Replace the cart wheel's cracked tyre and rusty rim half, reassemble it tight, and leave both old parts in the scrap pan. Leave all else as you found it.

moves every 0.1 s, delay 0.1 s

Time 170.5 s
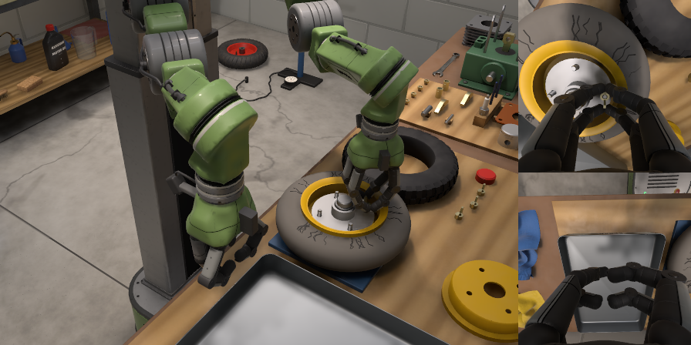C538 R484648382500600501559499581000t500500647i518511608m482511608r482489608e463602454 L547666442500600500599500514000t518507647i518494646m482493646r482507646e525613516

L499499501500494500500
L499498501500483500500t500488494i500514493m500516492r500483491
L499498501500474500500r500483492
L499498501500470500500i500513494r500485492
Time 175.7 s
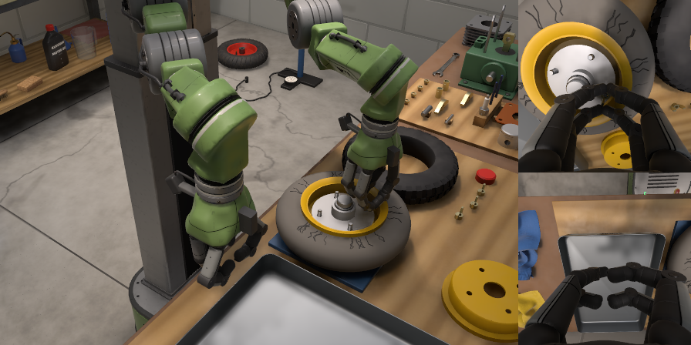C538 R484648382500600500559499581000t500500647i518511608m482511608r482489608e463602454 L547665442500600500584500554000t519508645i518497644m482492645r482503644e525612516

L500500502500504500500t500504501i500492502m500497501r500508502
L500501502500511500500t500506501i500490502m500494501r500511502
L500501502500517500500t500507501i500491502
L500500502500520500500t500506501i500492502m500493501
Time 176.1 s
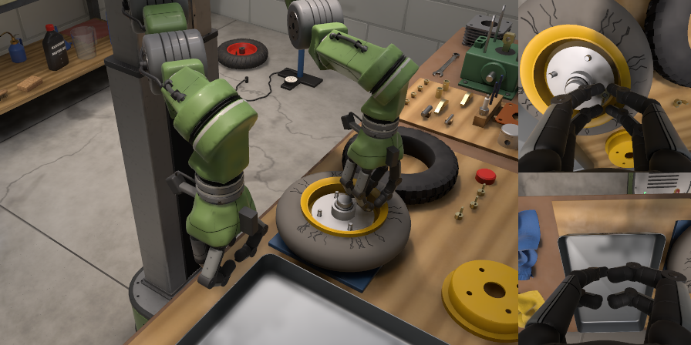C538 R484648382500600501559499581000t500500647i518511608m482511608r482489608e463602454 L547665442500600500589500546005t519512646i518491645m482489646r482511646e525612516

L499500502500519500500t500502501i500493502m500497501
L499501502500517500500i500494502
L499502502500512500500t500499500i500498500m500501500
Li500501500
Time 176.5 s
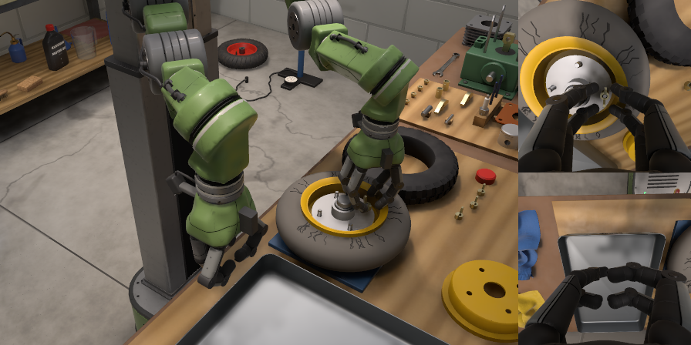C538 R484648382500600501559499581000t500500647i518511608m482511608r482489608e463602454 L547666442500600500598500522015t519515647i518483647m482484647r482515646e525612516

L500501501
Li500502500r500500501
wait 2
Lt500496501i500506500m500505500r500497501
Lt500496500r500496500
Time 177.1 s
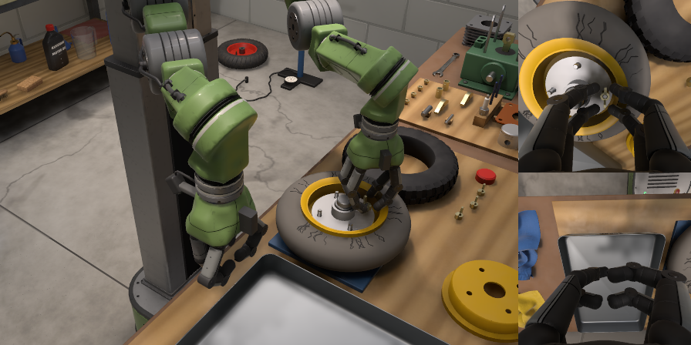C538 R484648382500600500559499581000t500500647i518511608m482511608r482489608e463602454 L547666442500600500598500519012t519514646i518486647m482485647r482513646e525612516

Lt500495500i500506500m500505500r500495500
Lt500494500i500506500m500505500r500495500
Li500506500m500505500r500495500
Lt500499500m500505500r500498500
